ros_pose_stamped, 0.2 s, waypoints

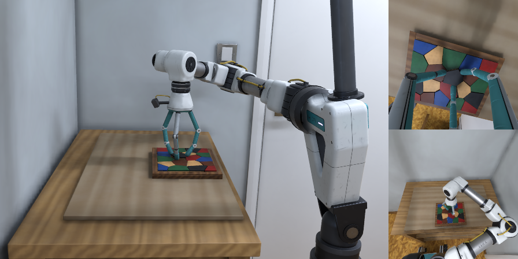R 437 -286 48, 0 1 -100, -26 -97 0, 43, tips 0 -27 199, 25 14 199, -24 14 199. Base. Camera 550 1040 476, -12 -96 -25, -99 11 4
pose: {position: {x: 0.4369, y: -0.2858, z: 0.0480}, orientation: {x: -0.992, y: 0.130, z: 0.002, w: 0.002}}
gripper: {position: 0.0431}
thumb: {thumb_x: 0.0000, thumb_y: -0.0273, thumb_z: 0.1992}
index: {index_x: 0.0248, index_y: 0.0140, index_z: 0.1992}
middle: {middle_x: -0.0241, middle_y: 0.0142, middle_z: 0.1990}
base: {forward: 0.0000, left: 0.0000, turn_left: 0.000}

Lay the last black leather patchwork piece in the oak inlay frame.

pose: {position: {x: 0.4366, y: -0.2862, z: 0.0483}, orientation: {x: -0.992, y: 0.130, z: 0.002, w: 0.002}}
gripper: {position: 0.0513}
thumb: {thumb_x: 0.0000, thumb_y: -0.0330, thumb_z: 0.1992}
index: {index_x: 0.0290, index_y: 0.0158, index_z: 0.1993}
middle: {middle_x: -0.0282, middle_y: 0.0159, middle_z: 0.1991}
base: {forward: 0.0000, left: 0.0007, turn_left: 0.000}
